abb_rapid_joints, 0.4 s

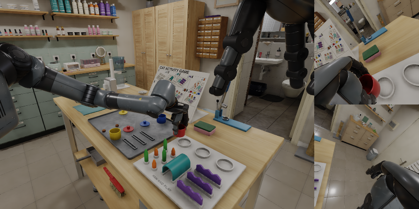R joints 89 67 -54 84 -103 85 -144, 650 -169 1263, 0 -1 -100, 100 0 0, 96, tips 17 -13 122, 29 106 123, 6 107 125, -18 107 121. L joints 37 41 -39 94 17 -95 86, 664 269 944, -1 0 -100, -67 -74 1, 45, tips 17 -17 124, 26 -78 125, 6 -78 124, -14 -42 56. Torso joints 700. Camera 493 -353 1319, 11 92 -38, 99 -12 -1
T_ROB_R: MoveAbsJ [89.4,67.3,-54.2,83.8,-102.6,84.7,-144.1], vmax, fine, tool0;
T_ROB_R: g_MoveTo 96.0;
T_ROB_R: Set_thumb [16.9,-12.7,121.9];
T_ROB_R: Set_index [29.1,106.0,123.5];
T_ROB_R: Set_middle [5.6,107.0,124.6];
T_ROB_R: Set_ring [-18.0,106.8,121.1];
T_ROB_L: MoveAbsJ [37.3,40.8,-39.1,93.9,17.3,-95.4,86.1], vmax, fine, tool0;
T_ROB_L: g_MoveTo 45.1;
T_ROB_L: Set_thumb [16.7,-16.5,123.5];
T_ROB_L: Set_index [26.4,-77.9,124.9];
T_ROB_L: Set_middle [5.6,-78.3,124.3];
T_ROB_L: Set_ring [-13.5,-42.5,56.3];
Set_torso [699.8];

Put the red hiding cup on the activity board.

T_ROB_R: MoveAbsJ [89.4,67.3,-54.2,83.8,-102.5,84.7,-144.1], vmax, fine, tool0;
T_ROB_L: MoveAbsJ [40.2,37.9,-41.2,88.0,17.1,-91.0,84.0], vmax, fine, tool0;
T_ROB_L: g_MoveTo 29.8;
T_ROB_L: Set_thumb [20.7,-52.5,112.5];
T_ROB_L: Set_index [24.4,-56.9,120.7];
T_ROB_L: Set_middle [5.6,-60.6,119.2];
T_ROB_L: Set_ring [-13.4,-42.2,57.0];
